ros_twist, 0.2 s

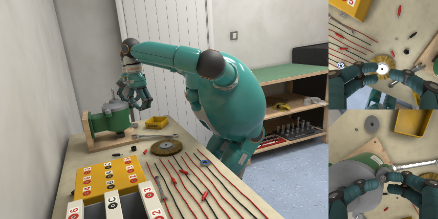R 491 10 988, 11 -1 -99, -88 47 -10, 13, tips 0 -16 129, 12 15 131, -12 14 130. L 489 277 1018, 0 0 -100, 42 -91 0, 17, tips 0 18 130, 12 -17 131, -12 -16 131. Base. Camera 631 1170 1282, -25 -92 -29, -95 29 -12

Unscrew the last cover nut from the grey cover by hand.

right_twist: {linear: {x: 0.010, y: -0.010, z: -0.002}, angular: {x: 0.25, y: -0.03, z: -2.15}}
right_gripper: {position: 0.013}
right_thumb: {thumb_x: 0.000, thumb_y: 0.000, thumb_z: 0.000}
right_index: {index_x: 0.000, index_y: 0.000, index_z: 0.000}
right_middle: {middle_x: 0.000, middle_y: 0.000, middle_z: 0.000}
left_twist: {linear: {x: 0.000, y: 0.000, z: 0.000}, angular: {x: 0.00, y: 0.00, z: 0.00}}
left_gripper: {position: 0.017}
left_thumb: {thumb_x: 0.000, thumb_y: 0.000, thumb_z: 0.000}
left_index: {index_x: 0.000, index_y: 0.000, index_z: 0.000}
left_middle: {middle_x: 0.000, middle_y: 0.000, middle_z: 0.000}
cmd_vel: {linear: {x: 0.000, y: 0.000}, angular: {z: 0.00}}
